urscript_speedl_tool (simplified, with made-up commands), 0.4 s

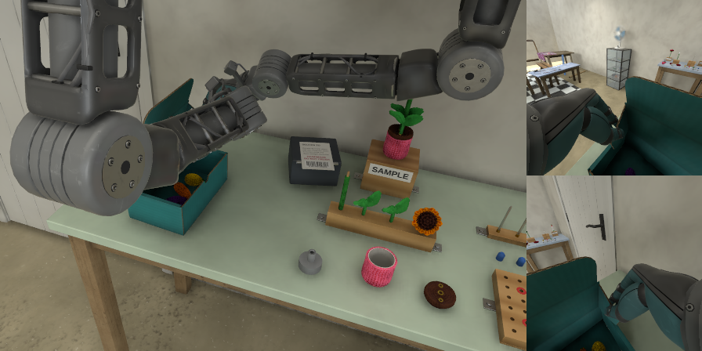R -111 510 873, -57 81 -15, -28 -1 96, 0, tips 18 36 125, 20 53 126, 4 50 123, -12 49 121. L -182 511 689, -36 81 47, 82 4 57, 0, tips 20 -39 125, 21 -58 128, 4 -51 124, -12 -47 121. Base. Camera 1452, 3 61 79, 100 -5 0

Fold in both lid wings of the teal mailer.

right: speedl(in_tool([-0.078, -0.009, 0.021, -0.12, 0.19, -0.22]), a=5)
right: rq_move(255)
right: set_thumb([-0.003, 0.001, 0.000])
right: set_index([0.000, 0.000, 0.000])
right: set_middle([0.000, 0.000, 0.000])
right: set_ring([0.000, 0.000, 0.000])
left: speedl(in_tool([-0.068, 0.041, 0.028, 0.19, 0.18, 0.14]), a=5)
left: rq_move(255)
left: set_thumb([0.000, 0.000, 0.000])
left: set_index([0.000, 0.000, 0.000])
left: set_middle([0.000, 0.000, 0.000])
left: set_ring([0.000, 0.000, 0.000])
set_base([0.000, 0.000, 0.000])
